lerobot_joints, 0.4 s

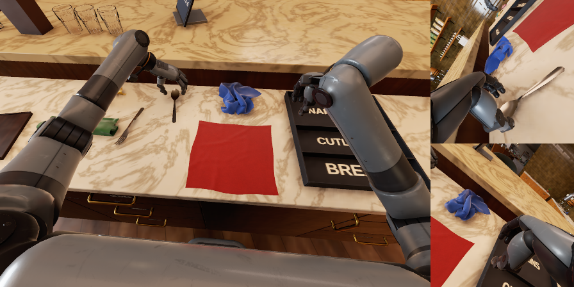R joints 23 43 -14 130 34 -100 42, 534 -220 142, -1 0 -100, 100 1 -1, 41, tips 17 18 124, 26 75 124, 6 75 124, -15 75 121. L joints 49 39 -25 67 82 -78 -63, 693 227 36, 15 1 -99, -20 98 -2, 57, tips 17 -10 123, 27 -83 125, 6 -84 125, -16 -84 121. Torso joints 688. Base. Head 5 56. Camera 120 6 511, 56 5 -83, 8 -100 0
{"right_j1.pos": 22.8, "right_j2.pos": 43.5, "right_j3.pos": -14.4, "right_j4.pos": 130.4, "right_j5.pos": 33.9, "right_j6.pos": -99.6, "right_j7.pos": 41.7, "right_grip.pos": 42, "right_thumb_x.pos": 16.7, "right_thumb_y.pos": 18.2, "right_thumb_z.pos": 123.8, "right_index_x.pos": 26.1, "right_index_y.pos": 75.4, "right_index_z.pos": 124.4, "right_middle_x.pos": 5.6, "right_middle_y.pos": 75.1, "right_middle_z.pos": 124.5, "right_ring_x.pos": -15.1, "right_ring_y.pos": 75.2, "right_ring_z.pos": 120.7, "left_j1.pos": 49.2, "left_j2.pos": 39.5, "left_j3.pos": -24.6, "left_j4.pos": 67.4, "left_j5.pos": 81.6, "left_j6.pos": -77.6, "left_j7.pos": -63.5, "left_grip.pos": 60, "left_thumb_x.pos": 16.7, "left_thumb_y.pos": -9.7, "left_thumb_z.pos": 123.5, "left_index_x.pos": 26.9, "left_index_y.pos": -83.4, "left_index_z.pos": 124.9, "left_middle_x.pos": 5.6, "left_middle_y.pos": -83.8, "left_middle_z.pos": 124.6, "left_ring_x.pos": -15.9, "left_ring_y.pos": -84.2, "left_ring_z.pos": 121.2, "t1.pos": 687.6, "forward.pos": 0.0, "left.pos": 0.0, "turn_left.pos": 0.0, "pan.pos": 4.7, "tilt.pos": 55.8}

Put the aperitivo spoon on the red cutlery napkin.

{"right_j1.pos": 22.7, "right_j2.pos": 43.5, "right_j3.pos": -14.4, "right_j4.pos": 130.4, "right_j5.pos": 33.9, "right_j6.pos": -99.5, "right_j7.pos": 41.6, "right_grip.pos": 42, "right_thumb_x.pos": 16.7, "right_thumb_y.pos": 18.3, "right_thumb_z.pos": 123.8, "right_index_x.pos": 26.3, "right_index_y.pos": 75.4, "right_index_z.pos": 124.4, "right_middle_x.pos": 5.6, "right_middle_y.pos": 75.1, "right_middle_z.pos": 124.4, "right_ring_x.pos": -14.7, "right_ring_y.pos": 75.2, "right_ring_z.pos": 120.7, "left_j1.pos": 51.7, "left_j2.pos": 38.4, "left_j3.pos": -25.3, "left_j4.pos": 63.0, "left_j5.pos": 82.3, "left_j6.pos": -79.5, "left_j7.pos": -65.0, "left_grip.pos": 60, "left_thumb_x.pos": 16.8, "left_thumb_y.pos": -9.4, "left_thumb_z.pos": 123.5, "left_index_x.pos": 27.0, "left_index_y.pos": -83.6, "left_index_z.pos": 124.9, "left_middle_x.pos": 5.6, "left_middle_y.pos": -83.4, "left_middle_z.pos": 124.6, "left_ring_x.pos": -16.2, "left_ring_y.pos": -84.0, "left_ring_z.pos": 121.2, "t1.pos": 687.6, "forward.pos": -0.1, "left.pos": 0.0, "turn_left.pos": 0.0, "pan.pos": 4.7, "tilt.pos": 55.8}
